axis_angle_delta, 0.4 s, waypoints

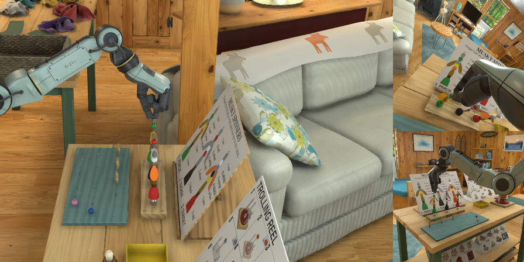R 809 -53 1080, 2 3 -100, 89 -45 0, 0, tips 19 44 149, 22 62 150, 8 52 84, -14 49 75. Camera 200 -1578 1865, 39 80 -45, 91 -42 5

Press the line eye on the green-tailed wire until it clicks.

position: 0.1 -0.1 -0.3; rotation: 0.05 1.00 0.04 0.1; gripper: 0.0; thumb: 0.1 0.6 -0.2; index: 0.0 -0.1 -0.1; middle: 0.0 0.0 -0.2; ring: 0.0 0.1 -0.2
